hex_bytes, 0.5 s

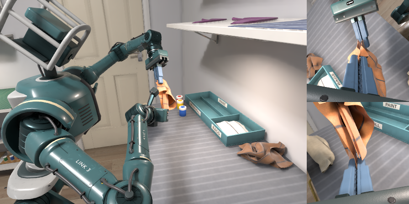R 11 362 731, 40 41 82, 91 -5 -42, 2. L 8 243 794, 8 80 -59, -59 51 62, 3. Base. Camera 498, -3 39 92, 100 7 0

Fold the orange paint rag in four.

9749085DB89D658572FFF8227D178A94371462DF5C800800800
